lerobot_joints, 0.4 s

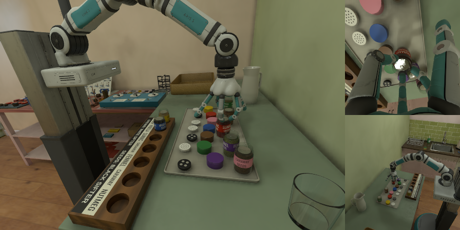R joints 9 60 67 0 52 64, 725 -110 127, 0 0 -100, 29 -96 0, 41, tips 0 -28 146, 100 -33 139, 16 23 146, -17 24 146, -101 -33 139. Torso joints 871. Base. Camera 646 -690 390, -19 90 -40, 98 17 -9
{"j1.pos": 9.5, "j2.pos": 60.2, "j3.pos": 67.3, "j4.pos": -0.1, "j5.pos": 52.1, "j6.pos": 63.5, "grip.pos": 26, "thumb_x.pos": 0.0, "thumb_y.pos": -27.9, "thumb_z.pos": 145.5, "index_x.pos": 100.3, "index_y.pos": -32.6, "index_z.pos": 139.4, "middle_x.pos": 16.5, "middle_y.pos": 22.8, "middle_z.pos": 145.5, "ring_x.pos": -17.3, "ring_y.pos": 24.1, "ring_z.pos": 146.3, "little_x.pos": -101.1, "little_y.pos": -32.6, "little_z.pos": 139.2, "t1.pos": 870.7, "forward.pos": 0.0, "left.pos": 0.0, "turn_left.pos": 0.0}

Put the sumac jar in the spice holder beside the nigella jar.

{"j1.pos": 11.6, "j2.pos": 45.9, "j3.pos": 90.4, "j4.pos": -0.3, "j5.pos": 43.4, "j6.pos": 57.4, "grip.pos": 17, "thumb_x.pos": 0.0, "thumb_y.pos": -12.6, "thumb_z.pos": 138.1, "index_x.pos": 95.5, "index_y.pos": -31.1, "index_z.pos": 142.3, "middle_x.pos": 8.8, "middle_y.pos": 12.4, "middle_z.pos": 140.2, "ring_x.pos": -8.1, "ring_y.pos": 10.4, "ring_z.pos": 139.3, "little_x.pos": -100.3, "little_y.pos": -32.3, "little_z.pos": 140.0, "t1.pos": 870.6, "forward.pos": 0.0, "left.pos": 0.0, "turn_left.pos": 0.0}
